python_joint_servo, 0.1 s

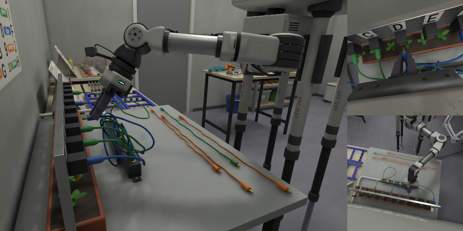R joints -59 99 86 95 -78 -66 -40, 886 104 176, 55 0 -83, 0 -100 0, 13. Torso joints 603. Base. Camera 950 687 370, -42 -84 -33, -90 44 3
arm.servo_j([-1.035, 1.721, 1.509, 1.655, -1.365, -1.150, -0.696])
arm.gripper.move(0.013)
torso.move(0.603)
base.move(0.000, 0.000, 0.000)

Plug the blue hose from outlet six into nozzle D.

arm.servo_j([-1.028, 1.719, 1.509, 1.643, -1.365, -1.151, -0.691])
arm.gripper.move(0.000)
